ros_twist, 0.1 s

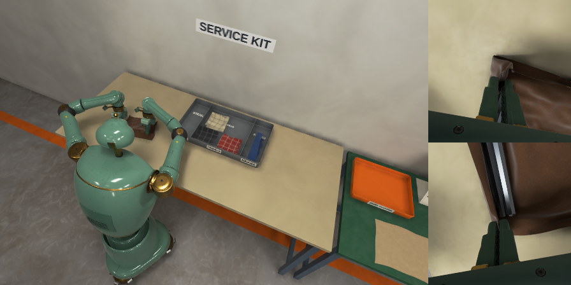R 499 83 50, -29 2 -96, 95 13 -28, 3. L 474 260 49, -27 -10 -96, 95 12 -28, 6. Base. Camera -350 -621 1287, 60 17 -78, 36 -93 7

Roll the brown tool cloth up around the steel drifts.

right_twist: {linear: {x: 0.027, y: 0.008, z: -0.041}, angular: {x: -0.04, y: 0.17, z: 0.00}}
right_gripper: {position: 0.005}
left_twist: {linear: {x: 0.028, y: 0.004, z: -0.041}, angular: {x: 0.01, y: 0.15, z: -0.01}}
left_gripper: {position: 0.006}
cmd_vel: {linear: {x: 0.000, y: 0.000}, angular: {z: 0.00}}
